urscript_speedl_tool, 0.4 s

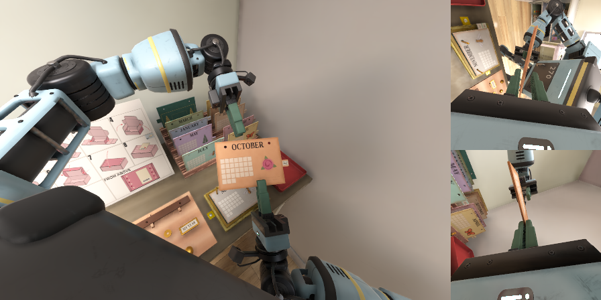R 85 319 184, -13 -58 81, 7 -82 -57, 3. L 34 241 291, 31 58 -75, 9 -80 -59, 22. Base. Head 22 47. Camera 515, 0 73 68, 100 0 0

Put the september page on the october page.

speedl(in_tool([-0.003, -0.065, -0.022, 0.40, 0.30, 0.09]), a=5) # right
rq_move(255) # right
speedl(in_tool([0.028, -0.108, -0.123, 0.53, 0.25, -0.03]), a=5) # left
rq_move(205) # left
set_base([0.000, 0.000, 0.000])
set_head([0.00, 0.00])
